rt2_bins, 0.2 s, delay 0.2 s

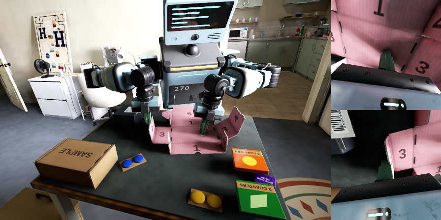R 500 -272 63, 1 0 -100, 13 99 0, 0. L 532 -45 23, -3 -21 -98, 14 97 -21, 0. Base. Camera 1116 -242 419, -90 7 -43, 10 99 -6

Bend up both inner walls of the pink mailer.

0 130 148 142 138 126 128 255 128 128 128 128 128 128 255 128 128 128
